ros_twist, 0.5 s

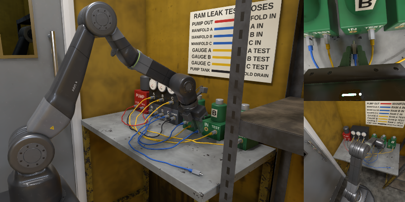R 670 -125 47, 47 0 -88, 1 -100 0, 15. Base. Camera -31 -711 376, 59 77 -23, 79 -61 0

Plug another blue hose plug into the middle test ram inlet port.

twist: {linear: {x: 0.015, y: 0.000, z: -0.003}, angular: {x: 0.00, y: 0.03, z: 0.03}}
gripper: {position: 0.000}
cmd_vel: {linear: {x: 0.000, y: 0.000}, angular: {z: 0.000}}
